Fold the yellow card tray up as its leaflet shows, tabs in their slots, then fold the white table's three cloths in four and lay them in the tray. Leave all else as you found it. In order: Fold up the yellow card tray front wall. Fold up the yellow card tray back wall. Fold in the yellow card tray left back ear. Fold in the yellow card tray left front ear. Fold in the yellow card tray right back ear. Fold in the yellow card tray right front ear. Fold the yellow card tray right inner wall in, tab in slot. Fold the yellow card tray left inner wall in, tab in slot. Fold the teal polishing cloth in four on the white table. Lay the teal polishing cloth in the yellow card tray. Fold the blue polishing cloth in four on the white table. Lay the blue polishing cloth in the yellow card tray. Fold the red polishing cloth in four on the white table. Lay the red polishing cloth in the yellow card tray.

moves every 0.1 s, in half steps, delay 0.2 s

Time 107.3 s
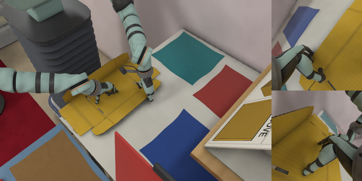C555 R469695378500600501582499557062t512488603i513589604m505537562e383626355 L507695382479594528443465575027t513488590i513432591m505464562e485636459

Rt501503501i501500500
Rt501504501
L499494501
L494496506497500500500
L491496508496500499500
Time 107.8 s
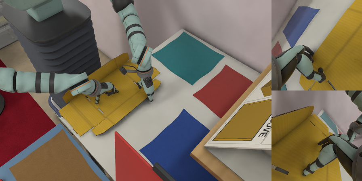C555 R469696378500600501582499557062t512488603i513589604m505537562e383626355 L507695382479594528443465575027t513488590i513433592m505464562e485636459

Rt501505501i501500500 L491494508i501504499
L491490506
Rt501505501 L491486506497502497500i501505499
Rt501505501 L490484507496502496500
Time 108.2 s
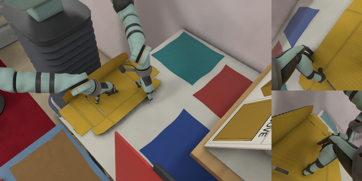C555 R469696378500600500582500557062t513488603i514589604m505537562e383626355 L506695383480594527443466575028t513488590i513432592m505464562e485638461

Rt501505501 L490482507494500497500i501506498
Rt501506501i499499500 L490480507493500496500
L487480510490500493500i501507498e511512528
Rt501505500i498499500 L486482511489500491500m500499500e514512534
